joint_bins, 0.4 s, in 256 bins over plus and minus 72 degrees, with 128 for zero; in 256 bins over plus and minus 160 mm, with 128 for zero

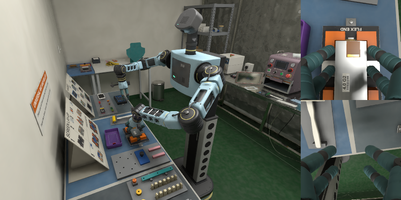R joints 33 66 -37 116 76 -102 138, 395 -310 145, -10 2 -100, -15 -99 0, 42, tips 19 -29 131, 19 29 131, -19 29 131, -19 -29 131. L joints 60 32 -87 98 78 -51 61, 425 -24 53, 0 -53 -85, -100 0 0, 48, tips 19 32 131, 19 -32 131, -19 -34 131, -19 34 131. Torso joints 787. Base. Camera 685 845 708, -36 -82 -45, -92 40 -1

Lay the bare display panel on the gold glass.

128 128 128 128 128 128 128 96 128 128 128 128 128 128 128 128 128 128 128 128 128 127 127 126 128 127 129 108 128 128 128 128 128 128 128 128 128 128 128 128 128 128 128 128
